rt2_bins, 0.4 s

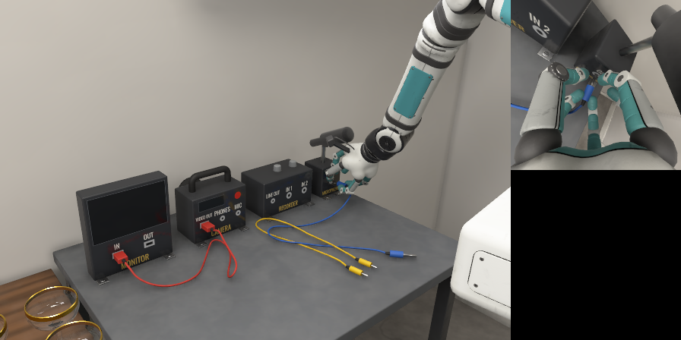R 704 -394 70, 69 -21 -70, -33 -94 -5, 42, tips 0 -31 147, 17 -5 147, 16 23 147, -22 19 147, -30 -6 146. Base. Camera 34 603 573, 66 -65 -38, -70 -71 1

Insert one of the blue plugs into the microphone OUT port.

0 129 128 128 124 129 128 190 128 128 128 128 128 128 128 128 128 128 128 128 128 128 128 128 128 128
